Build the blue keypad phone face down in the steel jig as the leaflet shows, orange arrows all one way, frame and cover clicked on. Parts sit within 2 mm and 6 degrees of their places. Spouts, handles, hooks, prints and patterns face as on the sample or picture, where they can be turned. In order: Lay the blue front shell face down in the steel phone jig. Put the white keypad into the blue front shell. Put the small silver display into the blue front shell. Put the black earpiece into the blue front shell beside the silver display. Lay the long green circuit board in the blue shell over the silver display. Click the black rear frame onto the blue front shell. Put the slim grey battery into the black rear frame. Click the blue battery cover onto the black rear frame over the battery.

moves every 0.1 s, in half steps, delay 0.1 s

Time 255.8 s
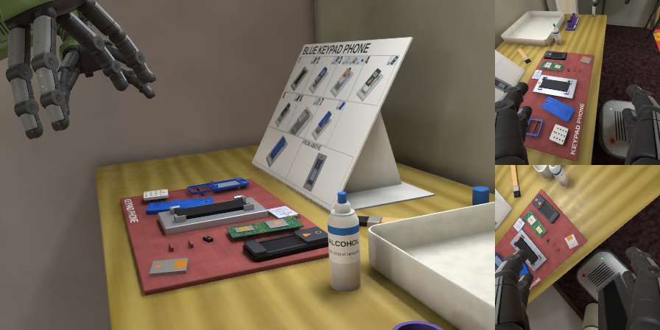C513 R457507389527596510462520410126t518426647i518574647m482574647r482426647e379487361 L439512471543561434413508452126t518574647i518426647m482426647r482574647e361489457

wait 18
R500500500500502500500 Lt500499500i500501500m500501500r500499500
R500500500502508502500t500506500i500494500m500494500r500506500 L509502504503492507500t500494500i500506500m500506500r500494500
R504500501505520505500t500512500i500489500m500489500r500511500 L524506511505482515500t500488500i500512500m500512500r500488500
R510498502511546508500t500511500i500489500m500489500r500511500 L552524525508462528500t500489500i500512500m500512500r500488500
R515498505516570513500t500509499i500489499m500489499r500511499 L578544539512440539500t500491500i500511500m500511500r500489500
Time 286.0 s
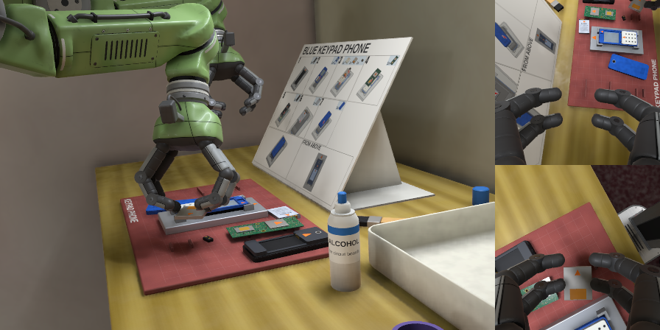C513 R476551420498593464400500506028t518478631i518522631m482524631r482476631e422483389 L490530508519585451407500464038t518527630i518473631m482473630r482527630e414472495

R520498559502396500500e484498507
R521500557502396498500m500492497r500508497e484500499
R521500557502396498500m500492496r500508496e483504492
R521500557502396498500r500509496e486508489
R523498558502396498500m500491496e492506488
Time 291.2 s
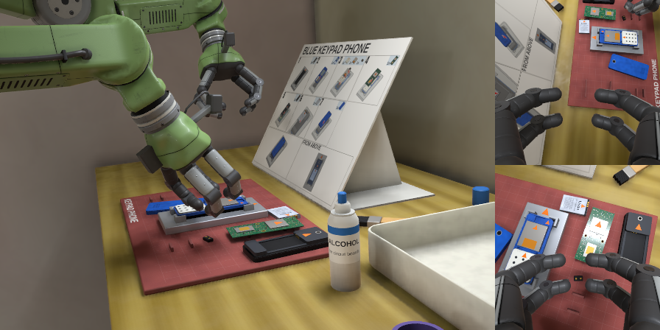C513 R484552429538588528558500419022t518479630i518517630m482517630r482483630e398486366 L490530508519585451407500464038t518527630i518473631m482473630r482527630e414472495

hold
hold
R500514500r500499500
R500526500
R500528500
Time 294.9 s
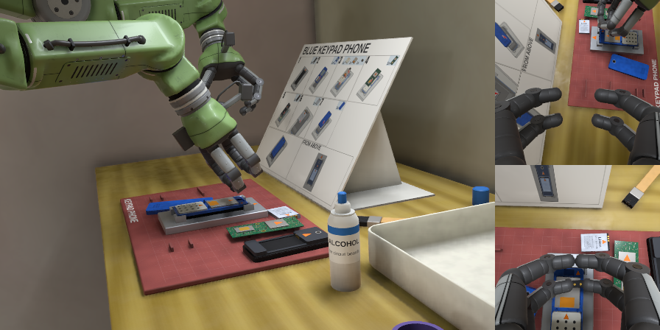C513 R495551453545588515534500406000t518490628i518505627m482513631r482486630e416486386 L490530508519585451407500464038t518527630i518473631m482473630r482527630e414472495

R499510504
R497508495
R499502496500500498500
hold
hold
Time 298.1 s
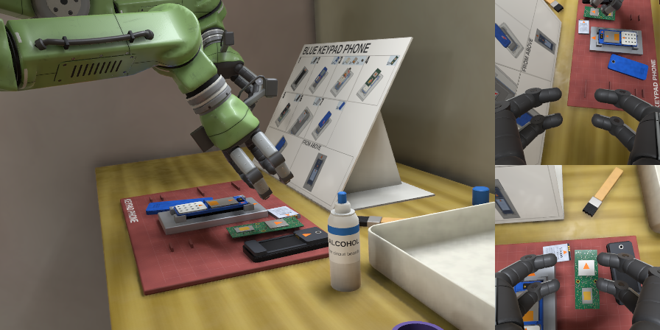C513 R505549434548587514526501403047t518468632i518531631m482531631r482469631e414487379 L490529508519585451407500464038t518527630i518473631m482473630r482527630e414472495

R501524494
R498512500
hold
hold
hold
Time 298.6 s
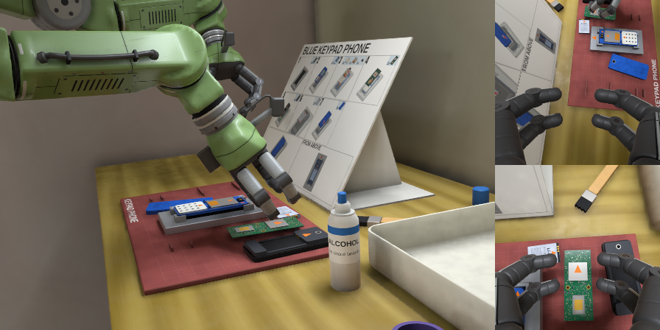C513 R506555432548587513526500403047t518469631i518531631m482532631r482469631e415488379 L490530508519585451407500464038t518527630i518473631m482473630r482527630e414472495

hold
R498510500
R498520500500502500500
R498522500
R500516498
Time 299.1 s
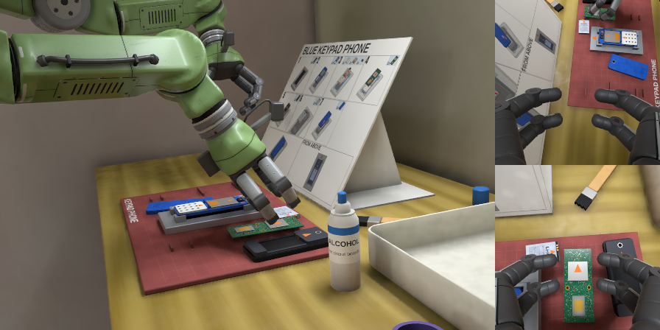C513 R506557432548587512525500403047t518469631i518531631m482532631r482469631e415488379 L490530508519585451407500464038t518527630i518473631m482473630r482527630e414472495

R498512498
R498510498
hold
hold
Rt500502500i500497500m500498500r500503500
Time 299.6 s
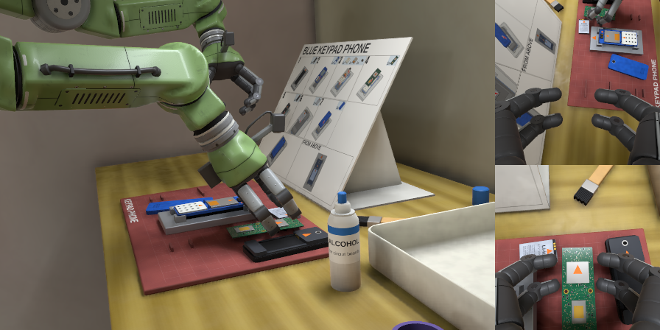C513 R506561432548587512525500403047t518469631i518531631m482532631r482469631e415489379 L490530508519585451407500464038t518527630i518473631m482473630r482527630e414472495

Rt500504500i500495500m500496500r500505500
Rt500504500i500495500m500495500
Rt500505500i500495500m500495500r500505500
Rt500502499i500497499m500497499r500503499
Rt500501500i500498500m500498500r500502500
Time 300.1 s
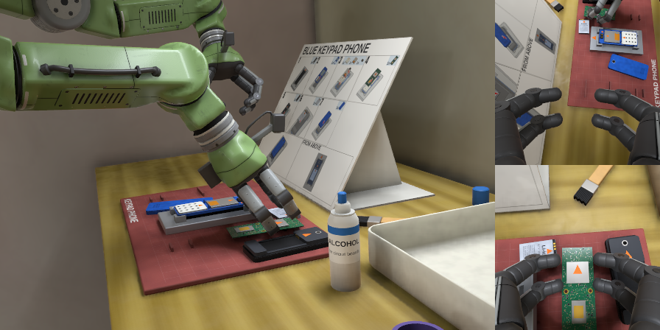C513 R506561432548587512525500403036t518474631i518526631m482527631r482474631e415489379 L490530508519585451407500464038t518527630i518473631m482473630r482527630e414472495

Rt500499500i500498499m500498499r500502499
Rt500501499i500495498m500494498r500505498
Rt500503498i500493497m500492497r500508497
Rm500491497r500509497
Rt500503499i500496498m500490496
Rt500499502i500506503m500498500r500502500
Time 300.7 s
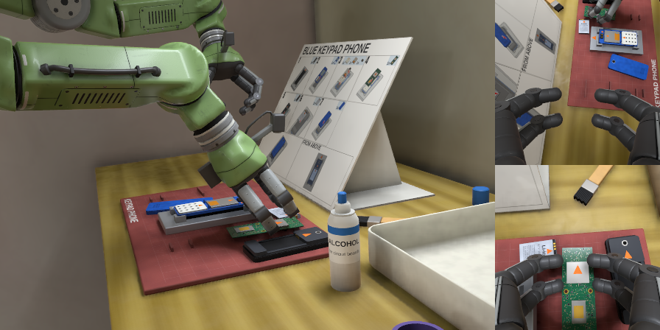C513 R506561432548587512525500403026t518477629i518518628m482527631r482474631e415489379 L490530508519585451407500464038t518527630i518473631m482473630r482527630e414472495

Rm500497500
hold
R498494500r500503500
R498482500m500496499
R495462503r500504499
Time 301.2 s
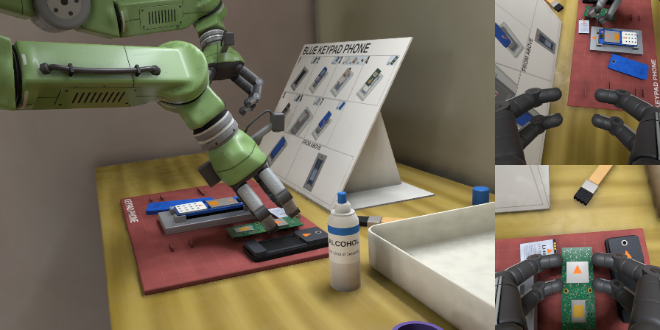C513 R506560432548587512525500403033t518475631i518524631m482526631r482474631e415489379 L490530508519585451407500464038t518527630i518473631m482473630r482527630e414472495

R485446511500498500500
R462450535500496500500m500496498
R439464557500496500500m500495498r500505498
R424480572500494500500
R421492573500494500500
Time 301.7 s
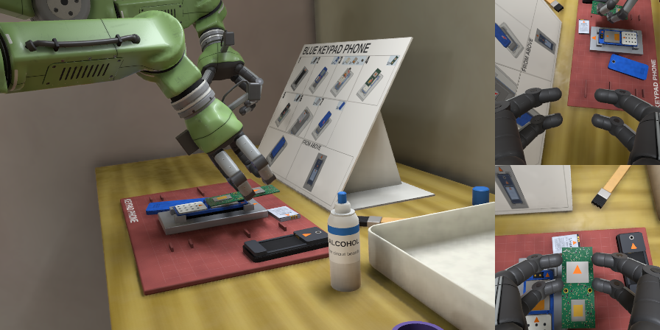C513 R497549441548587513527500404033t518475631i518525631m482526631r482474632e412487379 L490530508519585451407500464038t518527630i518473631m482473630r482527630e414472495

R437502556m500494498r500506498
R460506535502498500500r500506497
R480512516
R493514503r500507497
Rm500493497r500507497
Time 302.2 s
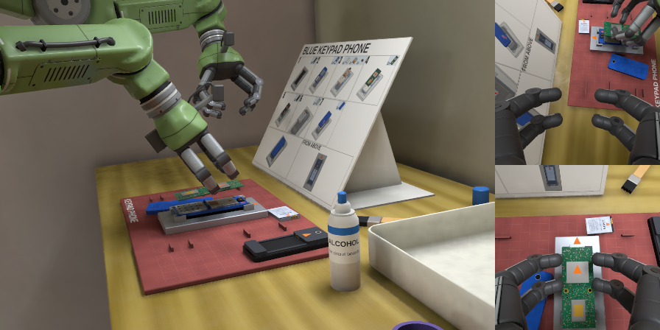C513 R485551453548587515530500404033t518475631i518525631m482526631r482474631e410487381 L490530508519585451407500464038t518527630i518473631m482473630r482527630e414472495

R500502498500498500500
Rr500508497
Rm500492497
hold
R498498498m500492496r500509496
R498498498500500502500
R500506498499500506500m500491496
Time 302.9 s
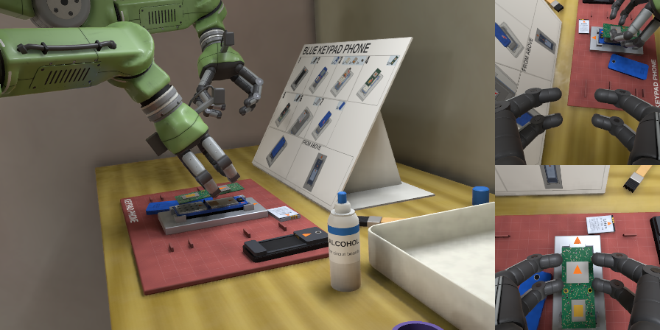C513 R485552453548587515530500405033t518475631i518525631m482526631r482474631e410487381 L490530508519585451407500464038t518527630i518473631m482473630r482527630e414472495

R502514498498500510500r500510496
R500518498498500508500
R500516500499500506500m500490496
R498512498
R498506498t500497500i500503500m500493496r500507496
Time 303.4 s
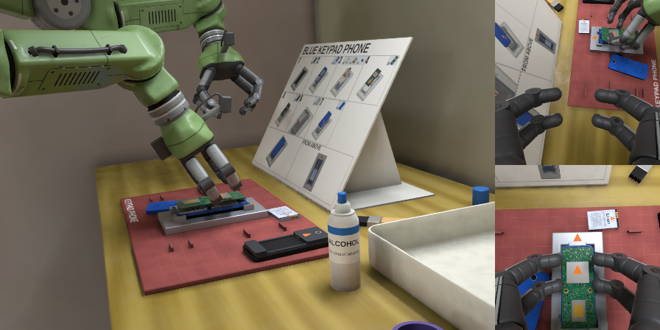C513 R485555453542590514530500405033t518475631i518525631m482526631r482474631e412487383 L490530508519585451407500464038t518527630i518473631m482473630r482527630e414472495

R498504498t500493500i500507500m500497496r500503496
Rm500498496r500502496
Rm500499497r500501497
Rm500500499r500500499
Rm500501500
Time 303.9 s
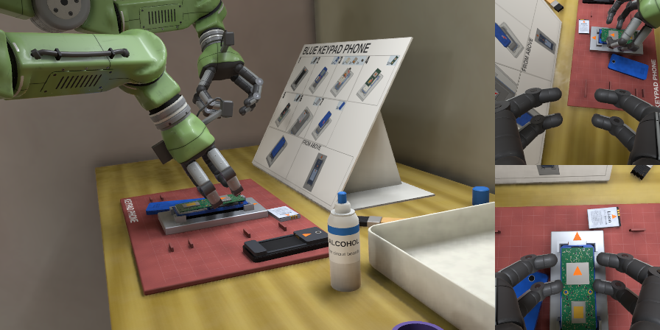C513 R485557453542590514530500405046t518469631i518531631m482527628r482473628e412488384 L490530508519585451407500464038t518527630i518473631m482473630r482527630e414472495

Rr500499500
Rm500503502r500497502
Rm500504502r500496502
R498498498r500496502
Rm500502501
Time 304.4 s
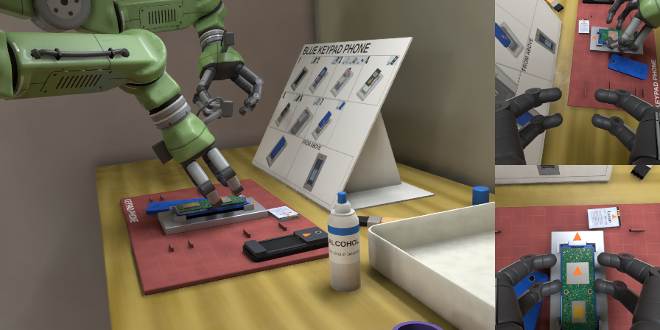C513 R485557453542590514530500405047t518468631i518531631m482529630r482471630e412488384 L490530508519585451407500464038t518527630i518473631m482473630r482527630e414472495

hold
R498490498
R501480496t500499501i500501501m500502501r500498501
R512464482
R527454461500500498500t500499501m500502501r500499501
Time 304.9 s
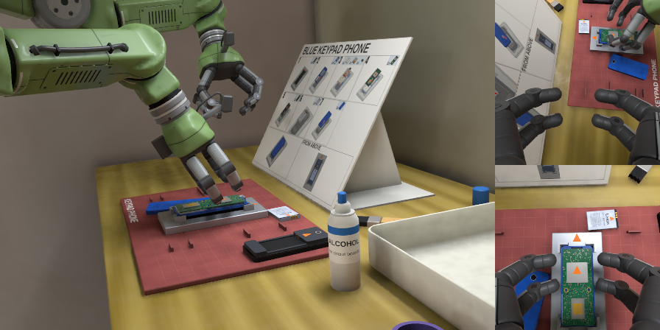C513 R486554452542590514530500405048t518468631i518532631m482532631r482468631e412487383 L490530508519585451407500464038t518527630i518473631m482473630r482527630e414472495

R548466435501498496500m500501501
R565482412501496496500
R574492401501496496500
R576498399501496494500
R571504405501498494500
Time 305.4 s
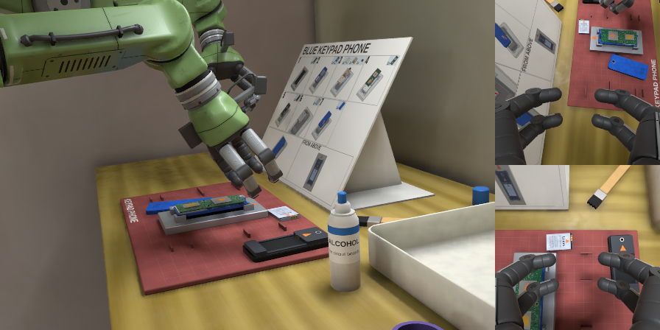C513 R502547432544588516533501406050t518467632i518532632m482533632r482467631e411486377 L490530508519585451407500464038t518527630i518473631m482473630r482527630e414472495

R563508415501498496500
R541522441501498496500
R521534470
R507532487498500498500
R501520496
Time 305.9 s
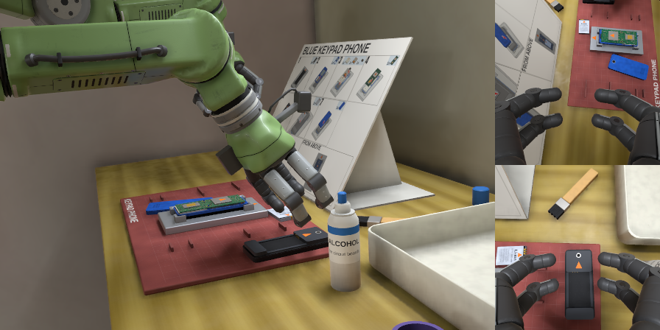C513 R514553416546587518535501406050t518467632i518532632m482533632r482467631e414488374 L490530508519585451407500464038t518527630i518473631m482473630r482527630e414472495

R498508500
hold
hold
hold
R498510500
R498520500
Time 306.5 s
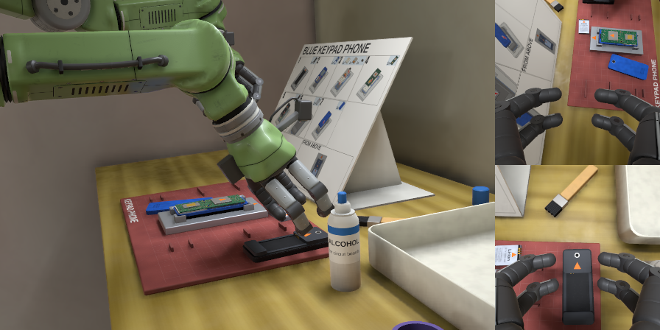C513 R514555416546587517535500406050t518467632i518532632m482533632r482467631e415488375 L490530508519585451407500464038t518527630i518473631m482473630r482527630e414472495

R498520500
R500516500
R498514500
R498510500
hold
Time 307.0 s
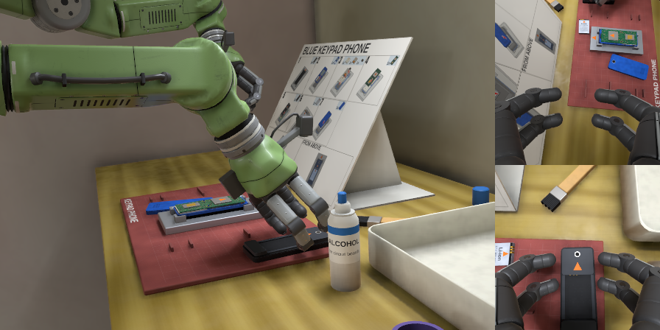C513 R514560416546587517535500406050t518467632i518532632m482533632r482467631e415490375 L490530508519585451407500464038t518527630i518473631m482473630r482527630e414472495

hold
Rt500503499i500498499m500497499r500503499
Rt500505499i500495499m500495499r500505499
Rm500495499
hold
Rt500503499i500498499m500498499
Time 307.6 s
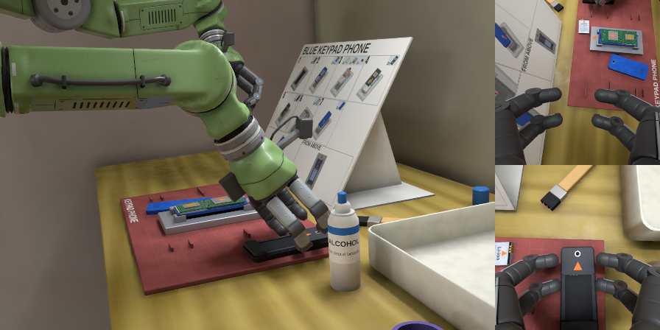C513 R514561416546587517535500406042t518471631i518529631m482530631r482471631e415490375 L490530508519585451407500464038t518527630i518473631m482473630r482527630e414472495

Rt500501500i500499500m500498500r500502500
hold
Rm500497499
hold
Rr500503500
R498492500m500496499
R498480500r500504499
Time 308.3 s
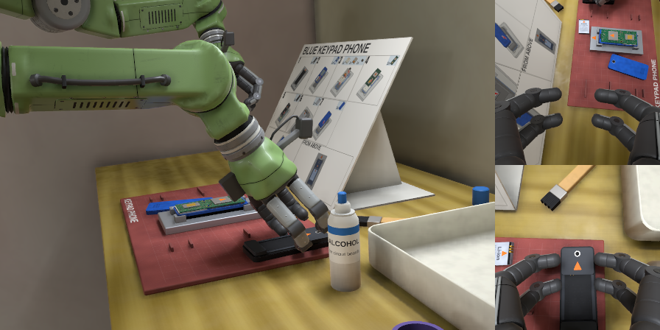C513 R514561416546587517535500406039t518473631i518527631m482529631r482471631e415490375 L490530508519585451407500464038t518527630i518473631m482473630r482527630e414472495

R495458505
R487442516500502500500m500496499
R465446542m500495498
R443462570500502500500r500505498
R428478589500504500500
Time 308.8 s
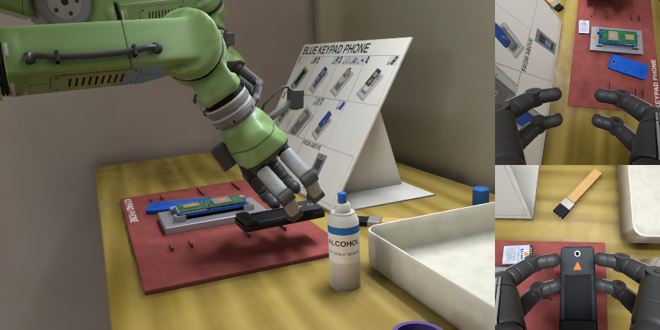C513 R511550420547587517534500406039t518473631i518527631m482529631r482471632e413488375 L490530508519585451407500464038t518527630i518473631m482473630r482527630e414472495

R422492598m500494498
R422498600502504500500r500506497
R425500595
R442502574
R462504547500502502500m500493498
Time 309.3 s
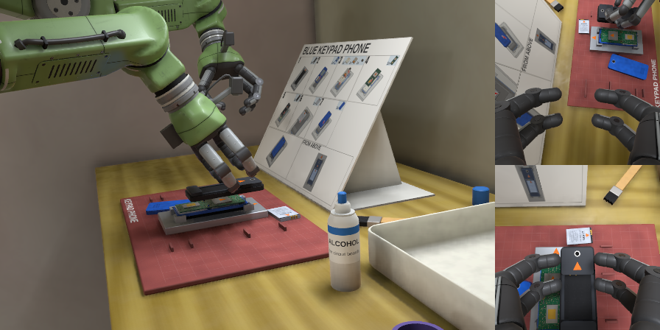C513 R491548446548587515531500405039t518473631i518527631m482529631r482471631e410488379 L490530508519585451407500464038t518527630i518473631m482473630r482527630e414472495

R479510522r500507498
R493512505r500507498
R498510498502498500500m500493497r500508497
Rm500492497
hold
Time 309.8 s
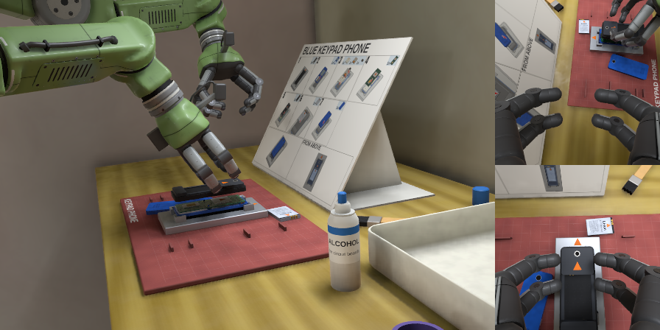C513 R486550453547587515530500405039t518473631i518527631m482529631r482471631e410488381 L490530508519585451407500464038t518527630i518473631m482473630r482527630e414472495

hold
R500506498r500509497
R500514498m500491497
R498516498
R500512498
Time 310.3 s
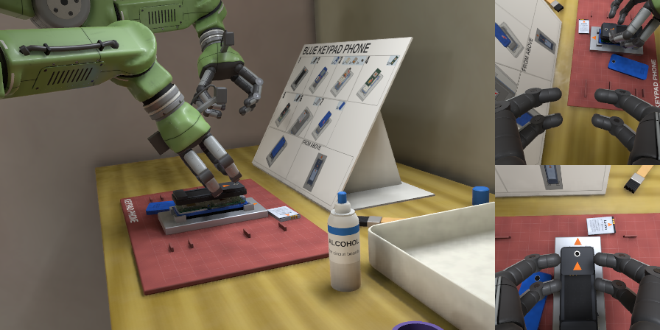C513 R486552453547587515531500405039t518473631i518527631m482529631r482471631e410489381 L490530508519585451407500464038t518527630i518473631m482473630r482527630e414472495

R500510498m500490496r500510496
R498508498t500497500i500503500m500494497r500507497
Rt500494501i500506501m500497498r500504498
R498500498m500498499r500503499
Rm500498499r500502499
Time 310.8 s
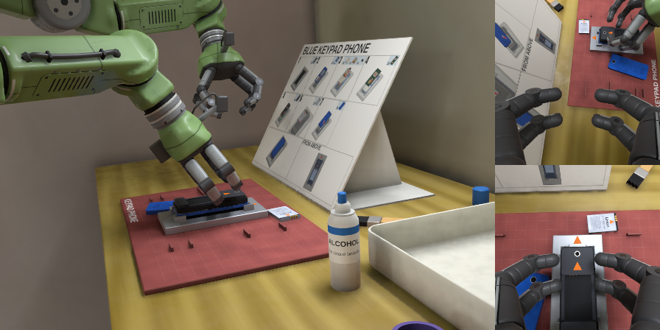C513 R486555453547587515531500405043t518470631i518529631m482529631r482471631e410489382 L490530508519585451407500464038t518527630i518473631m482473630r482527630e414472495

Rm500499499r500501499
Rm500499500r500500499
Rm500501500r500499500
Rm500501501r500499501
Rm500503501r500497501
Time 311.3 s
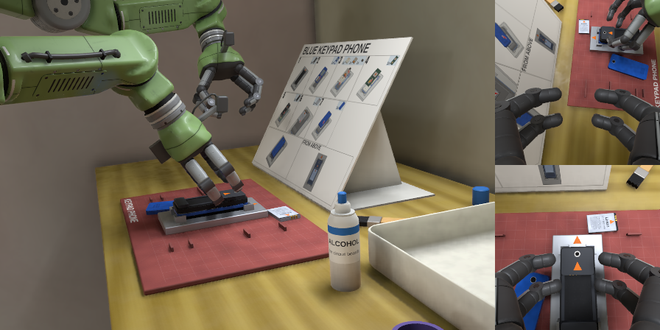C513 R486555453547587515531500405050t518467632i518533632m482530631r482470631e410489382 L490530508519585451407500464038t518527630i518473631m482473630r482527630e414472495

Rm500503501r500497501
R493494496m500503501r500497501
R487488495t500503499i500497499m500496500r500504500
R489490496t500509499i500492499m500490499r500510499
Rt500501500i500498500m500499500r500501500
Rt500505498i500493497m500495497r500505497
Rt500505499i500496499m500496499r500504499
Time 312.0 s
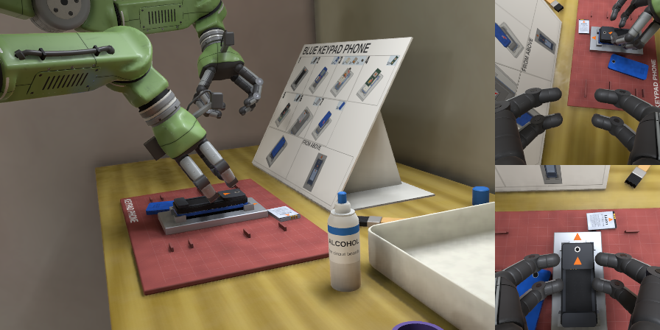C513 R484553452547587515531500405040t518473631i518528631m482526631r482474631e409489380 L490530508519585451407500464038t518527630i518473631m482473630r482527630e414472495

Ri500495500r500505500
Ri500496501
Rt500498500i500499500m500499500r500501500
Rt500501499i500496498m500496498r500504498
Rt500499500i500499500m500500501r500501500
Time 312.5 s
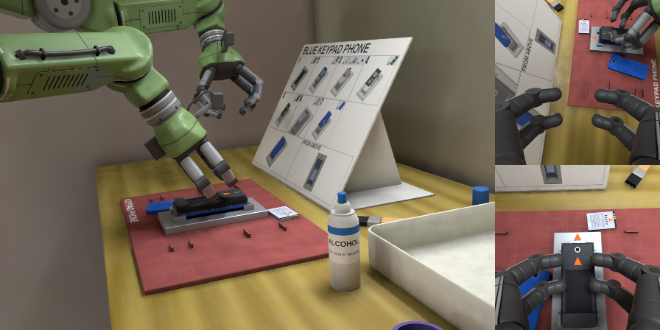C513 R484553452547587515531500405031t518476630i518523630m482522630r482478630e409489380 L490530508519585451407500464038t518527630i518473631m482473630r482527630e414472495

R498500498t500502499i500496499m500497499r500503499
R496510497t500501501i500501501m500502501r500498501
R496522497
R495526495
R493532492m500501502
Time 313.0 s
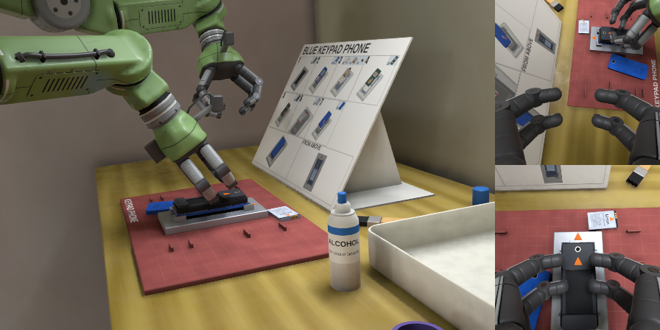C513 R484554452548586516531500405028t518478630i518522630m482521628r482480628e409489380 L490529508519585451407500464038t518527630i518473631m482473630r482527630e414472495

R494538491m500501503r500496503
R492540490498502502500m500501504r500496504
R492540490m500501506r500495506
hold
Rm500502507r500494507
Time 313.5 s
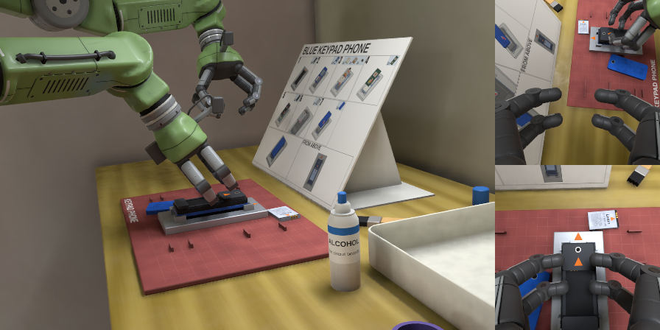C513 R484555453548587516531500405028t518478631i518522630m482522627r482481627e410489381 L490529508519585451407500464038t518527630i518473631m482473630r482527630e415472495

R492536490m500502507r500493507
R494522491m500502508r500492508
R495506493t500497500i500503500m500506508r500488508
R499494496m500508507r500487507
R498486498m500509505r500487505
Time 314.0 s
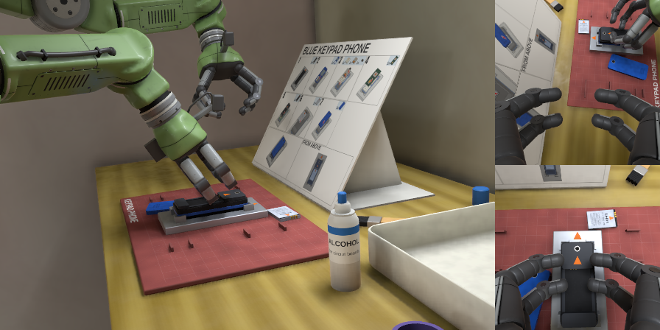C513 R484554452546587515530500405031t518476631i518523630m482520632r482479631e410489381 L490530508519585451407500464038t518527630i518473631m482473630r482527630e415472495

R498488498m500509503r500489503
Rm500505500r500501498
R498496498m500498496r500506496
Rr500507496
Rm500496496
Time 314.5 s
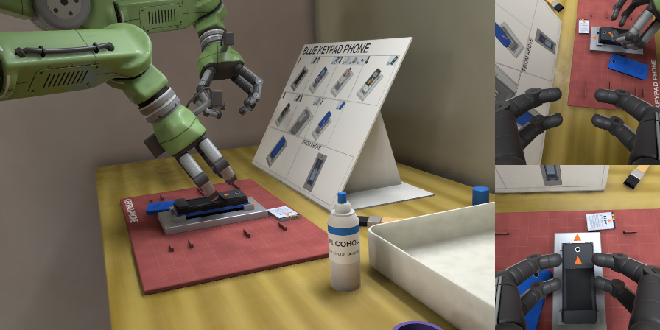C513 R484552452547587515530500405034t518475631i518525630m482528633r482472633e409489381 L490529508519585451407500464038t518527630i518473631m482473630r482527630e414472495

hold
R498498500
R498490498
R503480495t500497500i500504500m500504500r500497500
R519460479t500492502i500509503m500509503r500491502
